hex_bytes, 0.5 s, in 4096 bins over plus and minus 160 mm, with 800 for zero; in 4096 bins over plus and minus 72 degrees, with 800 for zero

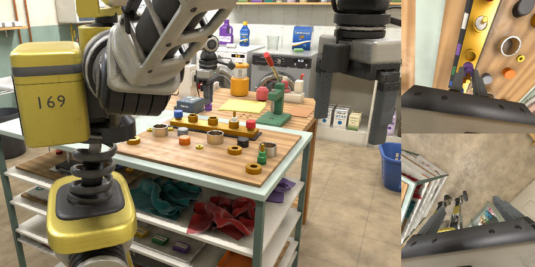R 213 168 511, 0 100 0, 33 0 -95, 110. L 28 352 1336, 0 100 0, -39 0 -92, 20. Base. Camera 482, 0 34 94, 100 0 0

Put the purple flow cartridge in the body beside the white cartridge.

8008008008008008000008D98288B6800800800FFF800800800
